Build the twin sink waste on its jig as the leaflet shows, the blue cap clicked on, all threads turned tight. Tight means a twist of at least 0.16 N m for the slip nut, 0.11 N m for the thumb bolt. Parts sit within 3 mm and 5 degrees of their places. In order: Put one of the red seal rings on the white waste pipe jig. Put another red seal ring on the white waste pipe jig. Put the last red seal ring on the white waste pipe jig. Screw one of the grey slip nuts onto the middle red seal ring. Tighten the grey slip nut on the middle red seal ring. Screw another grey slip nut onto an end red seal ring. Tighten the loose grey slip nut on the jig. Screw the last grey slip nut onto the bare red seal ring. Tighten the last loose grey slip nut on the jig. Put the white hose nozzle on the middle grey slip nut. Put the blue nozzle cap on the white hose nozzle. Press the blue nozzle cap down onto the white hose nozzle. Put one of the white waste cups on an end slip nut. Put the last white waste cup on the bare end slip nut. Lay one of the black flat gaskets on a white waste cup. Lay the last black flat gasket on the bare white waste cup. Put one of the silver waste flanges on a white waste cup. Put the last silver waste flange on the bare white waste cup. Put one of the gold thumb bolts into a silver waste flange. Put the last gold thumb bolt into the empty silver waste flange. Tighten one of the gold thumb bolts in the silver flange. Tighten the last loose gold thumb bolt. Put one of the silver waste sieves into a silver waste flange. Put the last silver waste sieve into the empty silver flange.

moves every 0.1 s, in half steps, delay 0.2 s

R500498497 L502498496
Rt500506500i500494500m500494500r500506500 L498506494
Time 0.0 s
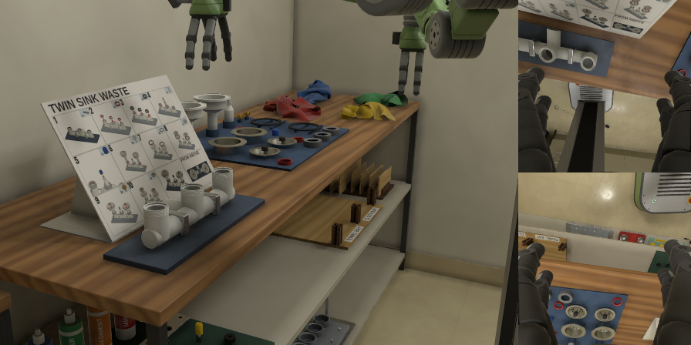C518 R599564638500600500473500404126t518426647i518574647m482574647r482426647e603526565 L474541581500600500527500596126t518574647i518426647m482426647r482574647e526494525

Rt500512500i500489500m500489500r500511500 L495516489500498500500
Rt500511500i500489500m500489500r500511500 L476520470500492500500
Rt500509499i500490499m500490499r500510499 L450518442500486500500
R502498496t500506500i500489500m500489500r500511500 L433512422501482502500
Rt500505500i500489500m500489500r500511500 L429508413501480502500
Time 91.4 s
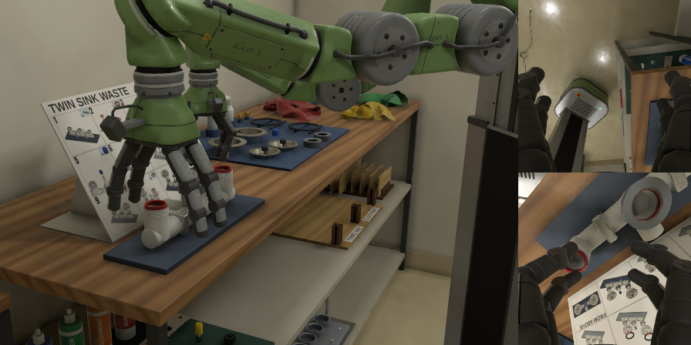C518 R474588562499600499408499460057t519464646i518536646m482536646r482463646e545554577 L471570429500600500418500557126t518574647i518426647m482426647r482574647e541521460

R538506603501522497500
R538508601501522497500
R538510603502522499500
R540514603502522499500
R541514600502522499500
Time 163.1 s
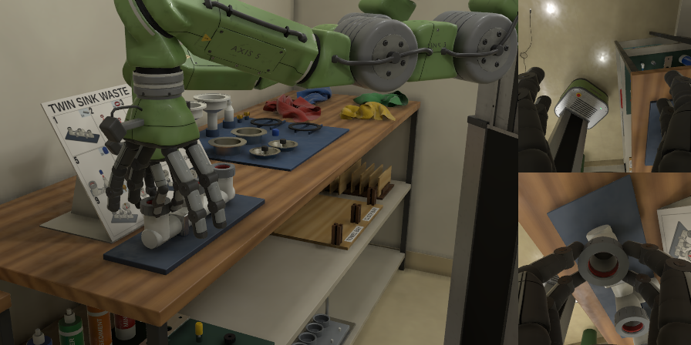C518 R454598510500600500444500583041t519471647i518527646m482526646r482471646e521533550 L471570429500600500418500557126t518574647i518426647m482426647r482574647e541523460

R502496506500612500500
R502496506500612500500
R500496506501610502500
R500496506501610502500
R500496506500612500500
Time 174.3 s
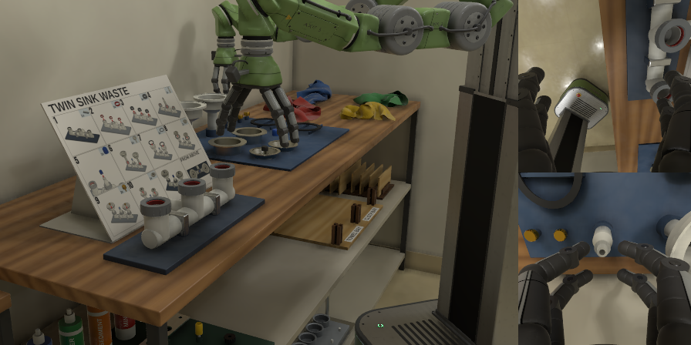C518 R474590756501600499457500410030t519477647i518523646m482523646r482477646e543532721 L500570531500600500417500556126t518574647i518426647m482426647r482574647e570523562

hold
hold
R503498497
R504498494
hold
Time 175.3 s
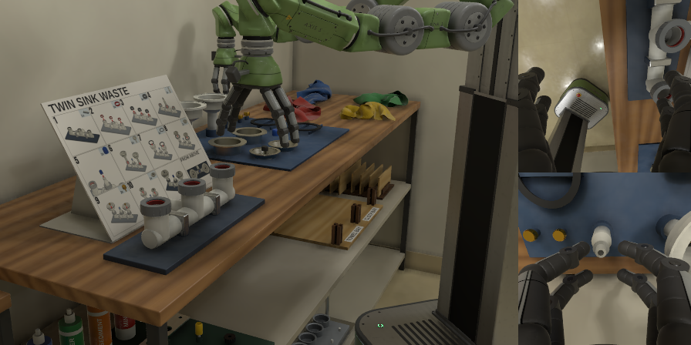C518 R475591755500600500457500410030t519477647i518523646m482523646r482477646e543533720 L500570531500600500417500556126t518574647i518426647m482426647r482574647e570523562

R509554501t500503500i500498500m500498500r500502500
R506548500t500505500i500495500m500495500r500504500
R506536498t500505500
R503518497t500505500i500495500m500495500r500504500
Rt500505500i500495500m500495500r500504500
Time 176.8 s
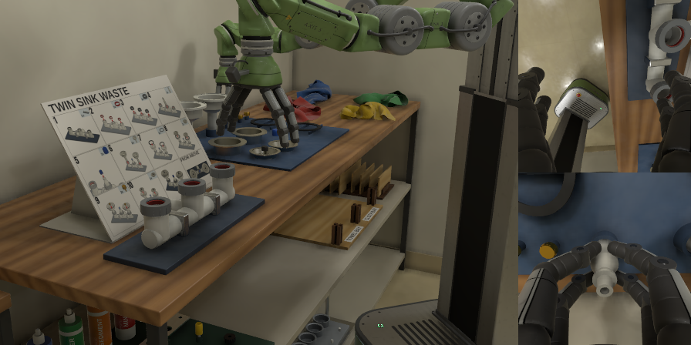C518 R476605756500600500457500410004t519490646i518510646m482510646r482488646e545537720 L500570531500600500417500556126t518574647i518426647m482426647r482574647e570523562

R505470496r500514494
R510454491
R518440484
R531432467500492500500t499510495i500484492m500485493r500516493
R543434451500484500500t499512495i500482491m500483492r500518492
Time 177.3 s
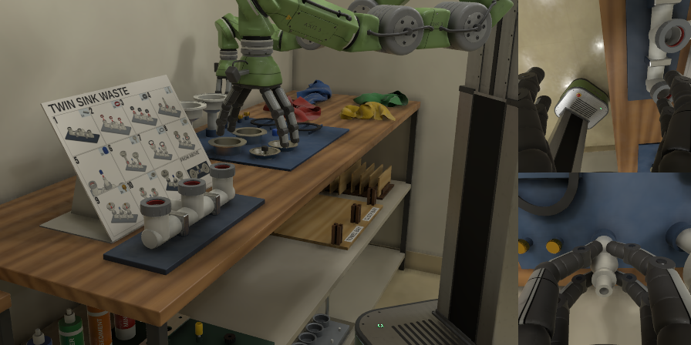C518 R477596754500600500457500410003t519491646i518510646m482510646r482488646e546538719 L500570531500600500417500556126t518574647i518426647m482426647r482574647e570523562

R547442437499478498500t499513494i500480490m500481491r500520491
R546452427499474498500
R543464419499472498500r500519491
R541476413499472498500i500481490m500481490r500518491
R535486413499472498500
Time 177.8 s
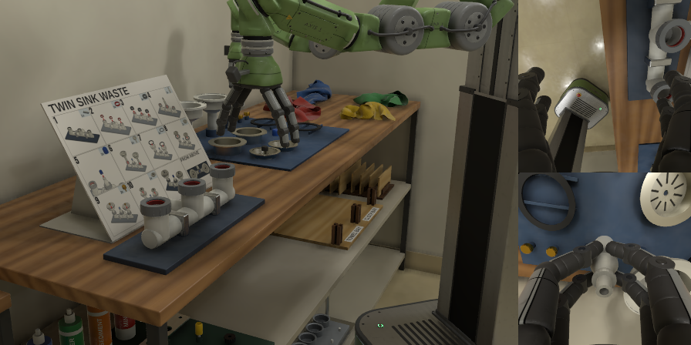C518 R488582737499600501477500403002t519491646i518509646m482510646r482489645e557544709 L500570531500600500417500556126t518574647i518426647m482426647r482574647e570523562

R528492417499474496500
R520494437499482496500
R512496460499490498500
R507498481497494499500t499511495i500484493m500484493r500515493
Rt499508496i500488494m500487494r500512495
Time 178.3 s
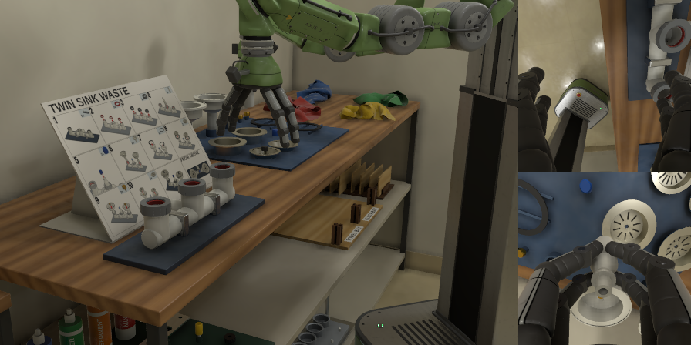C518 R494580719500600501495501400002t519491646i518509645m482509645r482489645e564544699 L500570531500600500417500556126t518574647i518426647m482426647r482574647e570523562

Re511460494
Ri500487494
Rt499509496
R504498499 B503505500
B508515500
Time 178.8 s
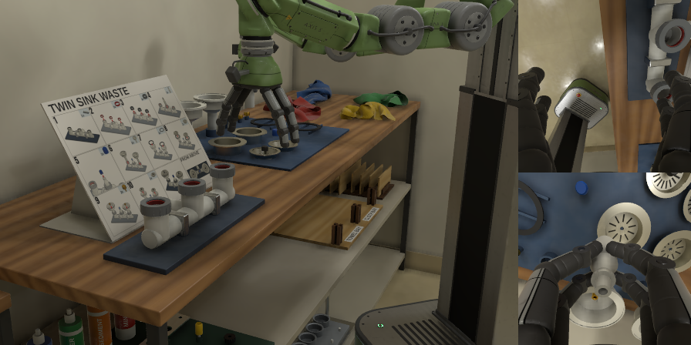C518 R494580718500600500496500400003t519491646i518509646m482510646r482489646e564544699 L500570531500600500417500556126t518574647i518426647m482426647r482574647e570523562

B513526500
B518535500
B523543500
B526550500
B528555501
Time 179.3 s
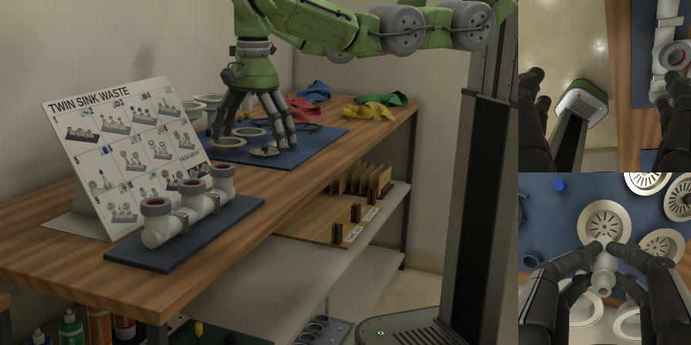C518 R491580702500600499496499400003t519491646i518509646m482510646r482489646e561544682 L497570515500600500417500556126t518574647i518426647m482426647r482574647e567523545

B530557501
B530558500
B530557500
B528553500
B525548501
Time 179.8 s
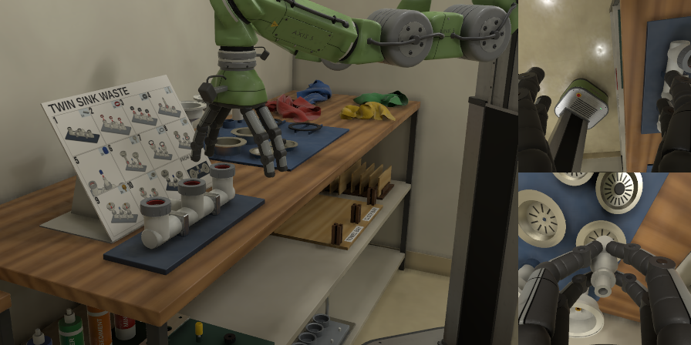C518 R485580668500600500496500400003t519491646i518509646m482510646r482489646e555544648 L491570480500600500417500556126t518574647i518426647m482426647r482574647e561523511

B521541501
B517533500
B512523500
B507513500
hold
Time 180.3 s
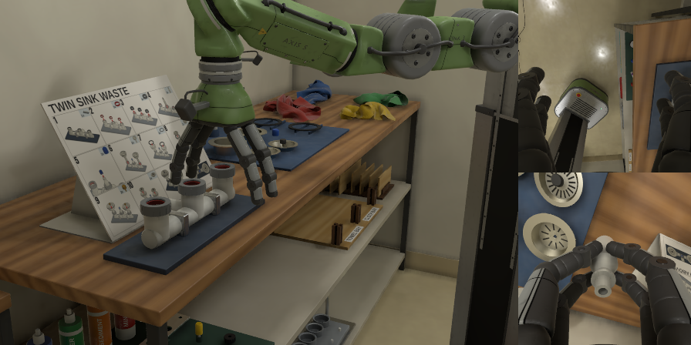C518 R481580644500600500497500400003t519491646i518509646m482510646r482489646e551544626 L487570456500600501417500556126t518574647i518426647m482426647r482574647e557523488

hold
hold
hold
hold
hold
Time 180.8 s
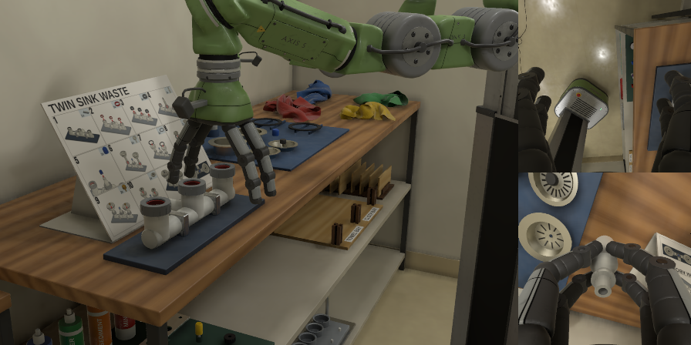C518 R481580644500600499497499400003t519491646i518509646m482510646r482489646e551544625 L487569457500600500417500556126t518574647i518426647m482426647r482574647e556523487

hold
hold
hold
R502496487
R498494467500498500500e500490485 Le497500499
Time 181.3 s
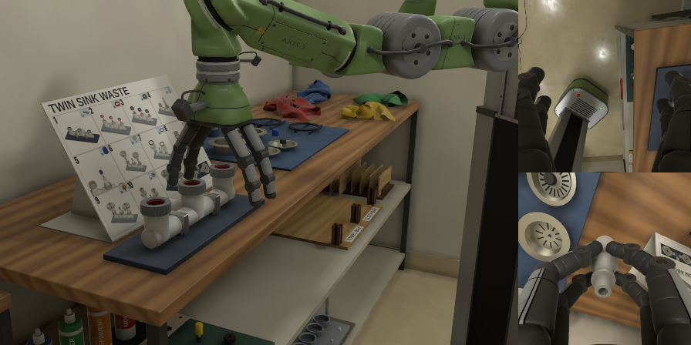C518 R481580643500600500497500400003t519491646i518509646m482510646r482489646e551544624 L487570456500600500417500556126t518574647i518426647m482426647r482574647e556523487

R495488439500492500500
R492484416500486500500
R492486404500482500500
R491488400500480500500
R491490398498480501500
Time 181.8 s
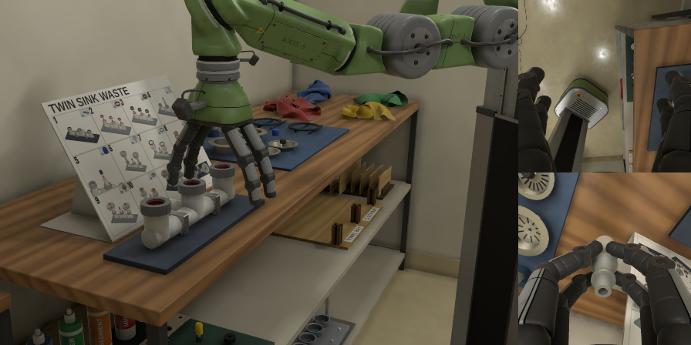C518 R478577626500600500506500400003t519491646i518509646m482510646r482489646e550541617 L487570456500600500417500556126t518574647i518426647m482426647r482574647e556523487

R491492398498482501500
R491494398500482500500t499510496m500486494r500514494
R491494400500480500500t499509496i500488495m500487494r500513494
R491494400498480501500t499510496i500486494m500486494r500514494
R491494400498480501500i500487494m500487494r500513494
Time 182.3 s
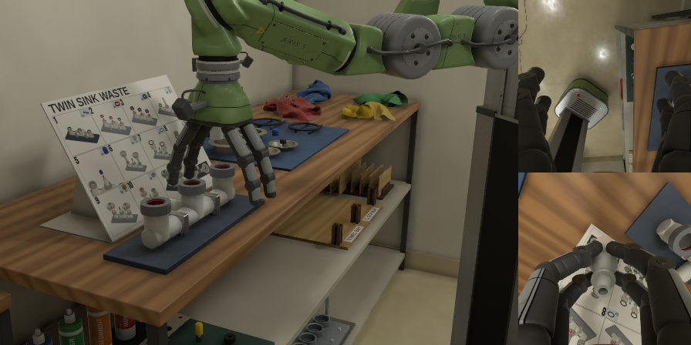C518 R475576598501600500524500403003t519491646i518510646m482510646r482489646e547540606 L487570456500600500417500556126t518574647i518426647m482426647r482574647e556523487

R491496400498480501500i500486494m500486494r500514494
R491496398499480503500t499511494i500484492m500484492r500516492
R491496400499480503500t499512493i500482491m500482491r500518491
R491498400498480501500t499513494i500481491m500481491r500519491
R489500401498482501500
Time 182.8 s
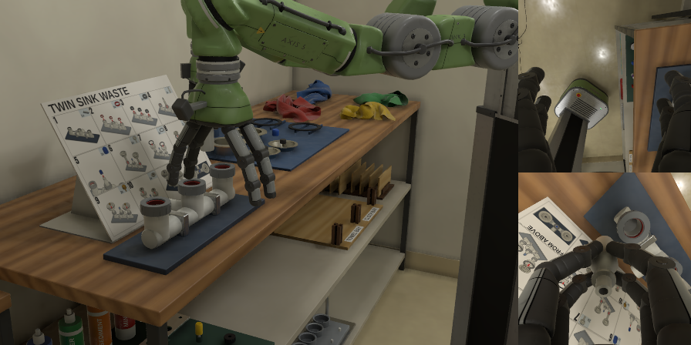C518 R472575570500600500542500409002t519492645i518509646m482510646r482489645e541538594 L487570456500600500417500556126t518574647i518426647m482426647r482574647e556523487

R489502401498482501500t499512494
R491504404499484503500
R493506412499488503500
R496504434
R498502461
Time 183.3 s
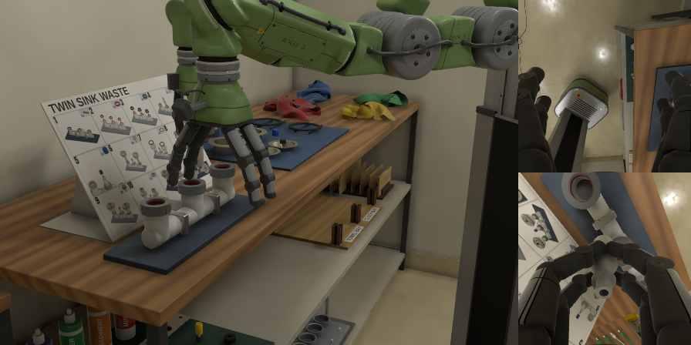C518 R468577544501600501555500417000t520495644i518508645m482509646r482489646e534533579 L487570456500600500417500556126t518574647i518426647m482426647r482574647e556523487

R499500484
Rt498507497i500485493m500484493r500516493
R504498505498498501500t498505498i500488495m500488495r500512495
Re501462504
Rm500487494e501460502
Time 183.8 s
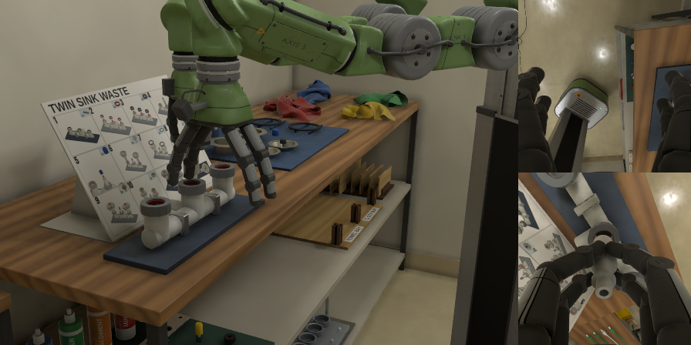C518 R468577538500600500556500417000t520494645i518508645m482509646r482488646e533532576 L487570456500600500417500556126t518574647i518426647m482426647r482574647e556523487

hold
hold
R501498504
R502498506
R502498506
hold
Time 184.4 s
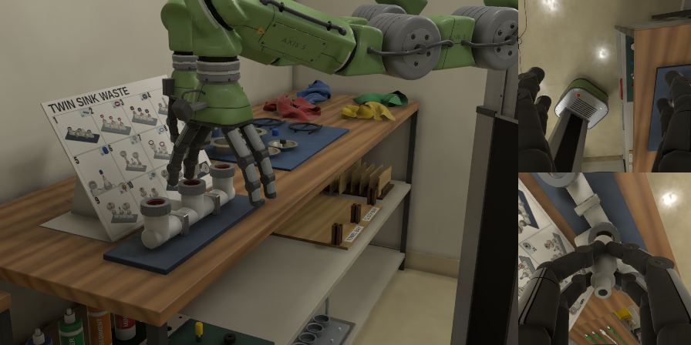C518 R467577538500600500556500417000t520494645i518508645m482509646r482488646e533532576 L487570456500600500417500556126t518574647i518426647m482426647r482574647e556523487

hold
hold
R504508501499500503500
R506522500497500503500
R506534500497500503500
R504542501
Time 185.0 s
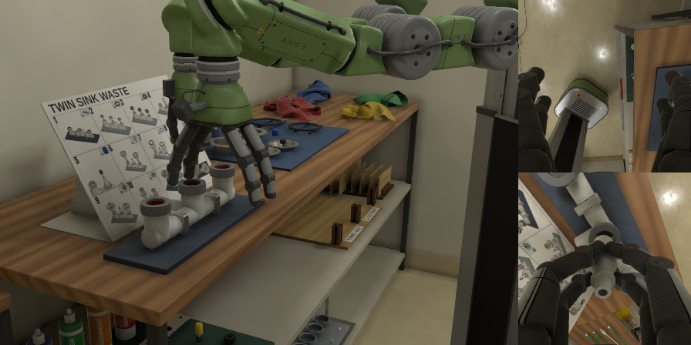C518 R468580538499600499556500417000t520494645i518508645m482509646r482488646e534534577 L487570456500600500417500556126t518574647i518426647m482426647r482574647e556523487

R504548501
R503546503
R503534503
R503522503i500489495
Rt499501499i500494497m500493497r500508497
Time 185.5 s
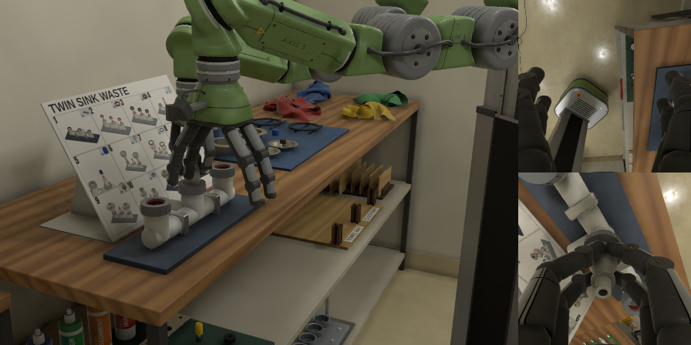C518 R468591538499600498556499417000t520494645i518508645m482509646r482488646e535539577 L487570456500600500417500556126t518574647i518426647m482426647r482574647e556523487

R503500501t499492501i500505500m500504500r500498500
Rt499486501i500513501m500512500r500491500
Rt499485501i500514501m500513500r500490500
Rt498487501i500511501m500510501r500491501
R501498504t499495501i500505501m500504501r500496501
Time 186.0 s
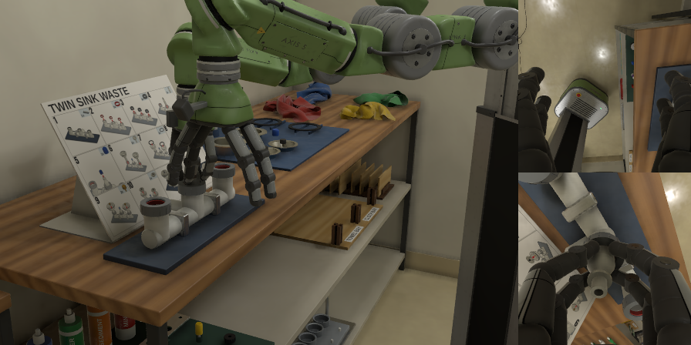C518 R468593538498600498556499417021t519481646i518518646m482518646r482481646e536540577 L487570456500600500417500556126t518574647i518426647m482426647r482574647e556523487

Rt499500500i500501500
Rt500502500r500501500
hold
hold
R504482505
R505462509t500498500i500502500m500502500r500498500
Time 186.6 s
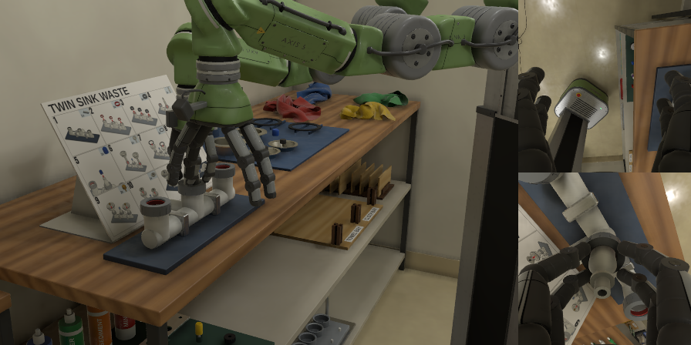C518 R468593538498600498556499417029t518478647i518522646m482522647r482478647e536540578 L487570456500600500417500556126t518574647i518426647m482426647r482574647e556523487

R507434523
R511416543500502500500
R517426568501510502500
R523452591499518503500
R527482605497524503500
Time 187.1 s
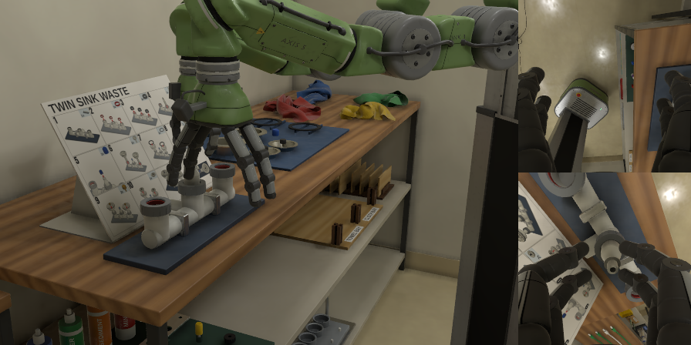C518 R470577546497600498554500416032t518476647i518524646m482524647r482476647e537539582 L487570455500600500417500556126t518574647i518426647m482426647r482574647e556523487

R527504611497526505500
R527516613499528504500
R527518611499528504500
R529520610499530504500
R528520609500530506500
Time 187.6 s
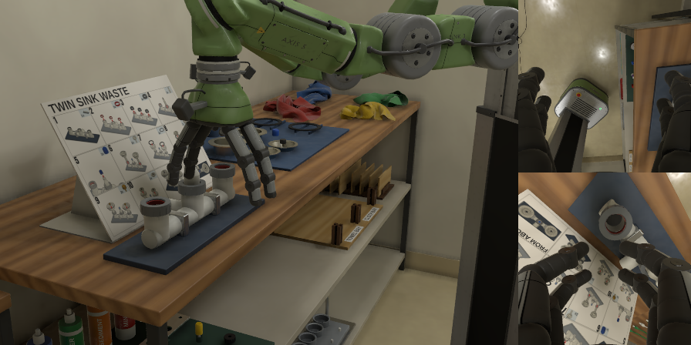C518 R476577575490599496532499405032t518476647i518524646m482524647r482476647e549548598 L487570456500600500417500556126t518574647i518426647m482426647r482574647e556523487

R526520609500528506500
R527520611500528506500
R528520609500528506500
R528518609502528506500
R528518609502528506500
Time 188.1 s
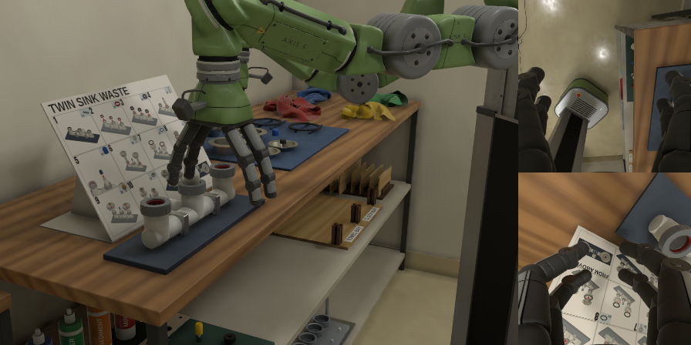C518 R483582604483598498506499400032t518476647i518524646m482524647r482476647e562558610 L487570456500600500417500556126t518574647i518426647m482426647r482574647e556523487

R528520607502528506500
R526518607502530506500
R526518607502530506500
R528518607504528507500
R528518607504528507500
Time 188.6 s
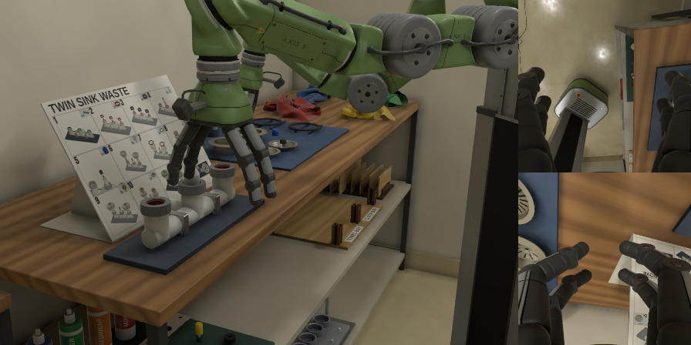C518 R490587630478597503482499402032t518476647i518524646m482524647r482476647e569564616 L487570456500600500417500556126t518574647i518426647m482426647r482574647e556523487

R528518607504528507500
R527516605504528507500
R527516605504528507500
R525516605504528507500
R527518605506528505500
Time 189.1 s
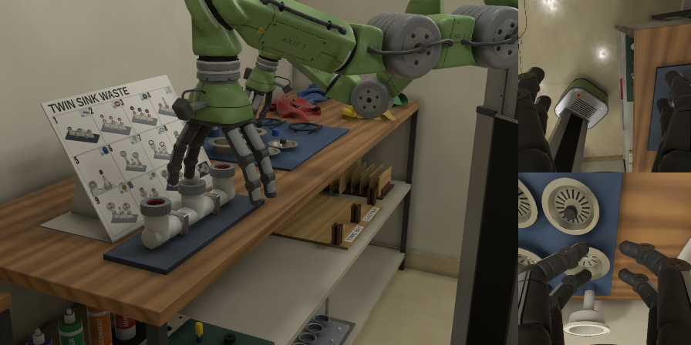C518 R497592662473595513455499411032t518476647i518524646m482524647r482476647e574569623 L487570456500600500417500556126t518574647i518426647m482426647r482574647e556523487

R527518605506528505500
R527518605506528506500
R526516603506528506500
R524516603506528506500
R525516605508528504500
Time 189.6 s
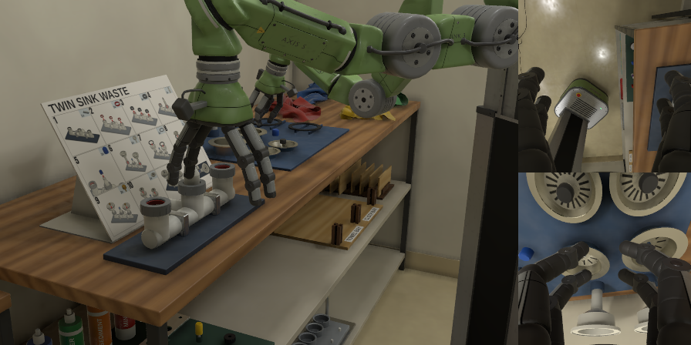C518 R504598691473593523433499426032t518476647i518524646m482524647r482476647e575570630 L487570456500600500417500556126t518574647i518426647m482426647r482574647e556523487

R525516605508528504500
R524518603508526504500
R526520601505518503500
R523522593503508503500
R518516570503502501500
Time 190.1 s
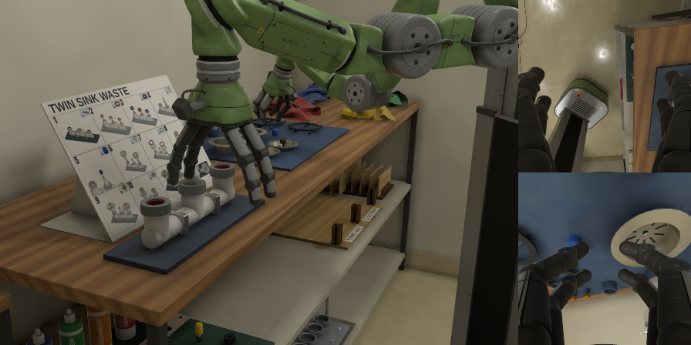C518 R511603720477591534418500443032t518476647i518524646m482524647r482476647e572567641 L487570456500600500417500556126t518574647i518426647m482426647r482574647e556523487

R512510544
R507502521
hold
R501498497
hold
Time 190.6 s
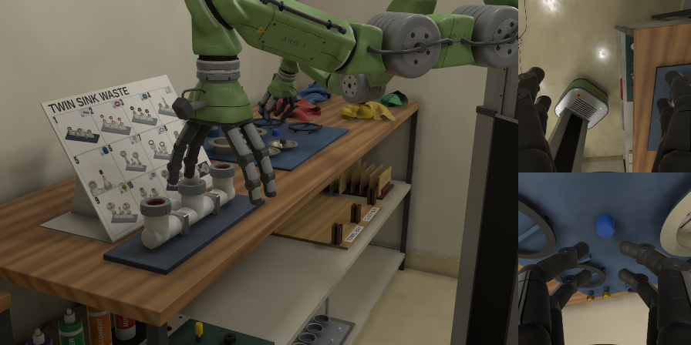C518 R514606732476591534417500444032t518476647i518524646m482524647r482476647e571565648 L487570456500600500417500556126t518574647i518426647m482426647r482574647e556523487

hold
hold
R501498497
R501498496
hold
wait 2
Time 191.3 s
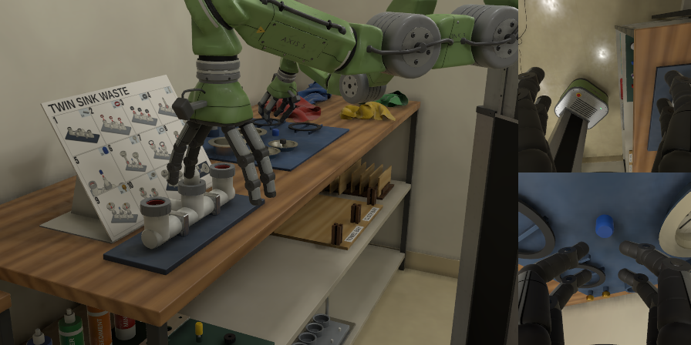C518 R514606731477591535417500444032t518476647i518524646m482524647r482476647e571565647 L487570456500600500417500556126t518574647i518426647m482426647r482574647e556523487

R502506499
R502516499
R503526497
R501532497t500503500i500498500m500497500r500503500
R501528497t500508500i500492500m500494500r500505500
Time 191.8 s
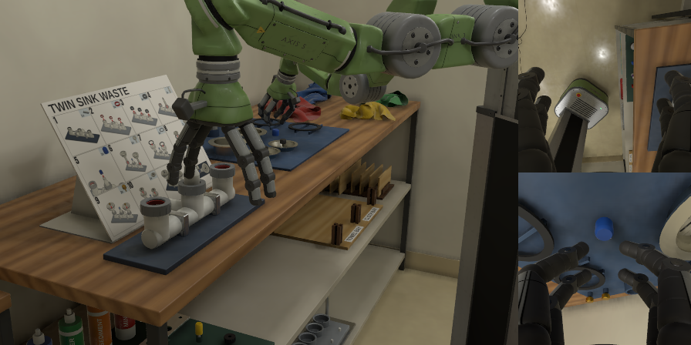C518 R513609731477591535417500444032t518476647i518524646m482524647r482476647e571566647 L487570456500600500417500556126t518574647i518426647m482426647r482574647e556523487

R502518499t500505500i500490500r500505500
R504508499t500505500i500495500m500494500r500505500
R504502499t500501500i500501500m500494500r500505500
Ri500498499m500498499r500502499
Rt500505498i500490497m500494497r500507497
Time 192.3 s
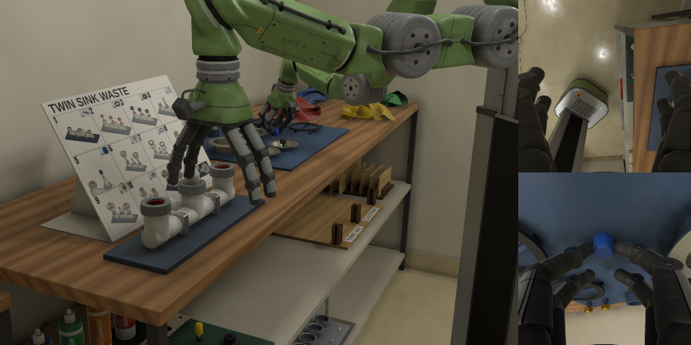C518 R514614731477591535417500444020t518482647i518518647m482517647r482482647e572566646 L487570456500600500417500556126t518574647i518426647m482426647r482574647e556523487

Rt500509497i500484495m500489495r500512495
Rt500512495i500482493m500486494r500514494
Ri500484494m500490496
Rt500513495i500484494m500494498r500506498
R501494497i500483494
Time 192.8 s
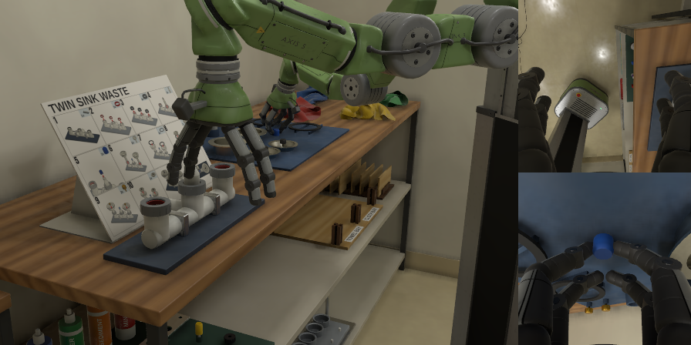C518 R514615731477591535417500444017t518483646i518515646m482506642r482493642e572566646 L487570456500600500417500556126t518574647i518426647m482426647r482574647e556523487

R499484492
R495468483
R485450461500498500500
R476440436500492500500
R470446417500484500500
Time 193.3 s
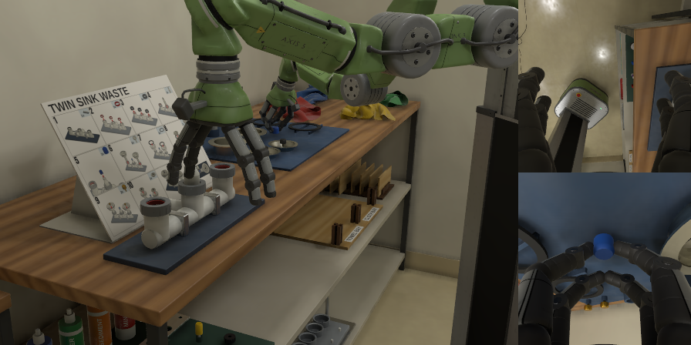C518 R512610729476591535417500444017t518483646i518516646m482506643r482494643e572567644 L487570456500600500417500556126t518574647i518426647m482426647r482574647e556523487

R466458406500478500500
R464468400500476500500
R463474398498474501500
R464480400498472501500
R464482400498472501500
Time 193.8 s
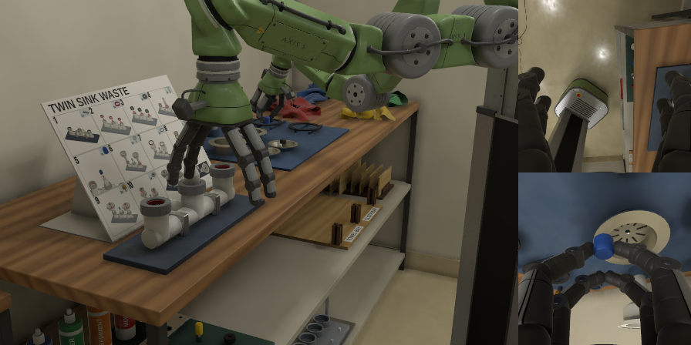C518 R503598705471590531428501430017t518483646i518516646m482506643r482494643e573569634 L487570456500600500417500556126t518574647i518426647m482426647r482574647e556523487

R465480398498472501500
R467480395498472501500
R469480396500472500500
R469482396500472500500
R469482396498472501500
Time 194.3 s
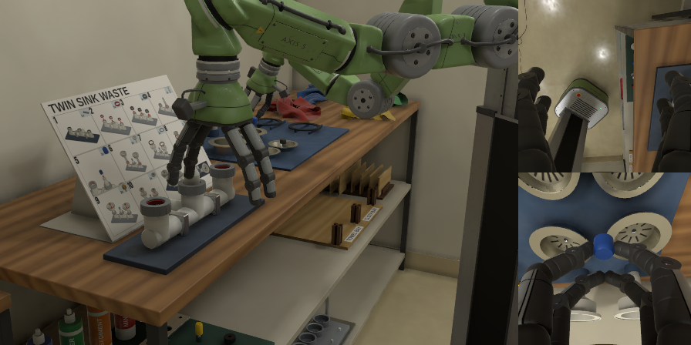C518 R494594680464591523446500416017t518483646i518516646m482506643r482494643e574570627 L487570456500600500417500556126t518574647i518426647m482426647r482574647e556523487

R472482398498472501500
R474480397498472501500
R474480397498472501500
R476480398498472501500
R476482397498472501500
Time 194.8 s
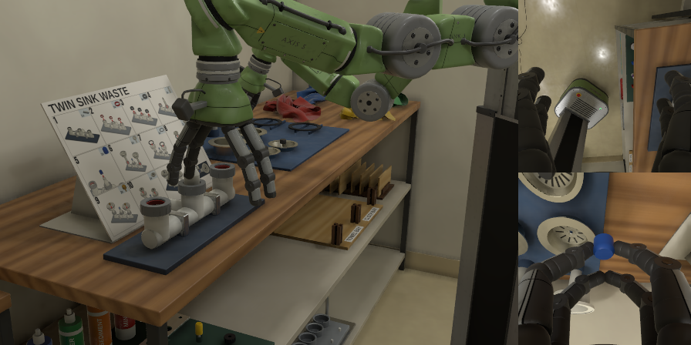C518 R484589649460591512472501404017t518483646i518516646m482506643r482494643e573570619 L487570456500600500417500556126t518574647i518426647m482426647r482574647e556523487

R477482396498472501500
R477480396498472501500
R479480395500472500500
R479482395500472500500
R480482397498472501500
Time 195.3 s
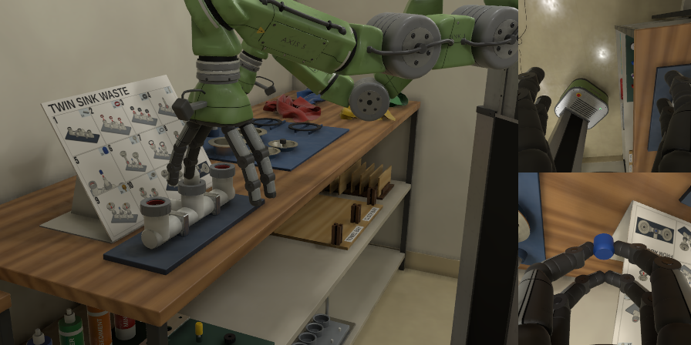C518 R477584620458591502497500400017t518483646i518516646m482506643r482494643e568568613 L487570456500600500417500556126t518574647i518426647m482426647r482574647e556523487

R482482397498472501500
R484482396498472501500
R483482394498472501500
R486482395498472501500
R486482395498472501500
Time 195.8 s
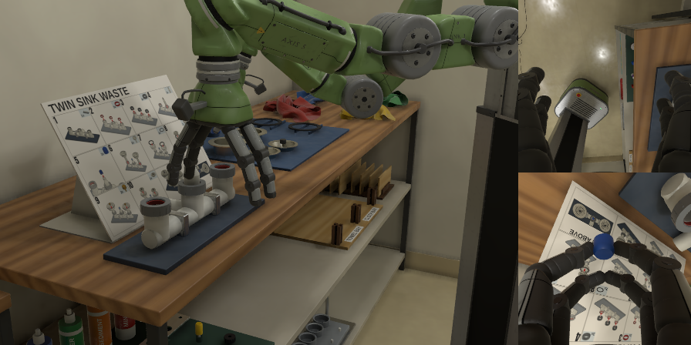C518 R471579591459591491523500403017t518483646i518516647m482506643r482494643e560564606 L487570456500600500417500556126t518574647i518426647m482426647r482574647e556523487

R488484395498474501500
R489484394498474501500
R490482396498474501500
R490482396498476501500
R491486398500484500500
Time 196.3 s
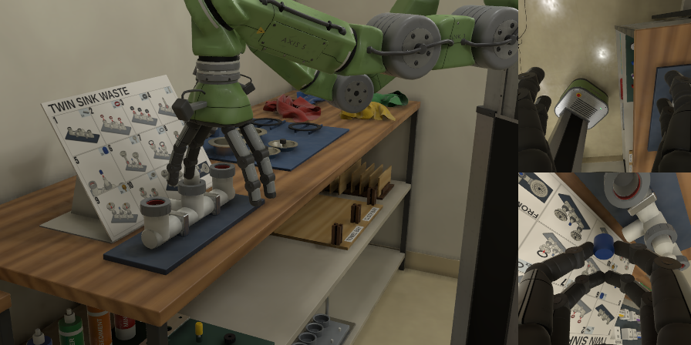C518 R467575562463591481546500411017t518483646i518516647m482506643r482494643e551558595 L487570456500600500417500556126t518574647i518426647m482426647r482574647e556523487

R492488404499490503500
R495492426
R498494453498500501500
R502496479
hold
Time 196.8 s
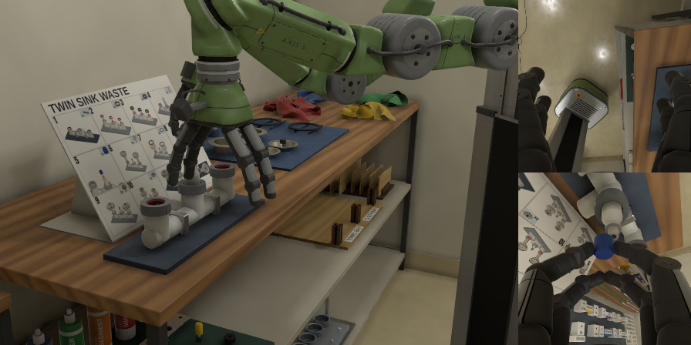C518 R464573537465591477556500417017t518483646i518516647m482506643r482494643e546552584 L487570455500600500417500556126t518574647i518426647m482426647r482574647e556523487

hold
hold
hold
hold
R501500504
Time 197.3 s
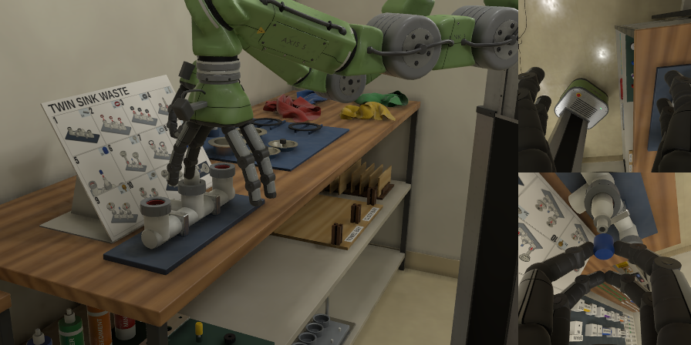C518 R464572536465591476556500417017t518483646i518516647m482506643r482494643e546552584 L487570456500600500417500556126t518574647i518426647m482426647r482574647e556523487

hold
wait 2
R503510503
R504520505
R504524505
R503522503
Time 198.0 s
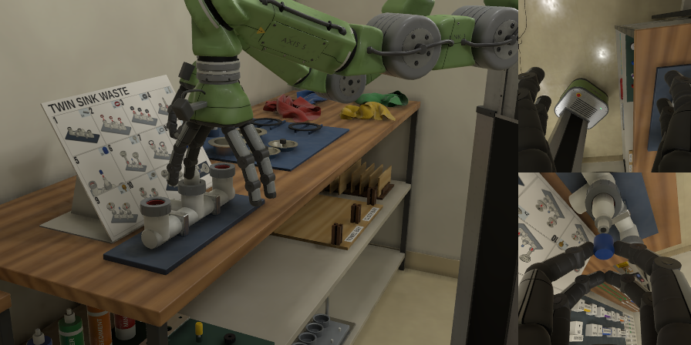C518 R464574536465591476556500417017t518483646i518516647m482506643r482494643e547553585 L487570456500600500417500556126t518574647i518426647m482426647r482574647e556523487

R503518501
R503514501t500508497i500486494m500496498r500504498
R503508501t500503499i500495498m500498499r500501499
Rt500499500i500501500m500501500r500499500
Rt500499500r500499500
